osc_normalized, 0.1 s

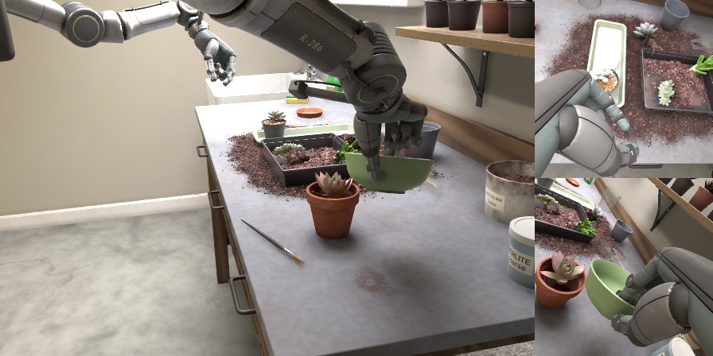R 449 -695 181, 22 6 -97, 95 23 23, 0, tips 18 47 147, 28 63 150, 7 63 149, -12 51 67, -26 49 61. L 774 7 217, -55 -44 -71, -83 37 42, 9, tips 18 -37 147, 19 -75 149, 8 -52 88, -12 -48 78, -25 -47 71. Camera -209 -1045 451, 70 62 -36, 66 -75 -4

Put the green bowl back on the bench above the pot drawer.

[-0.042, -0.127, -0.036, -0.002, 0.004, -0.074, 1.00, 0.000, 0.000, 0.000, 0.000, 0.000, 0.000, 0.000, 0.000, 0.000, 0.000, 0.000, 0.000, 0.000, 0.000, 0.000, 0.000, 0.000, 0.000, 0.000, 0.000, 0.000, 0.85, 0.000, 0.000, 0.000, 0.000, 0.000, 0.000, 0.000, 0.000, 0.000, 0.000, 0.000, 0.000, 0.000, 0.000, 0.000]
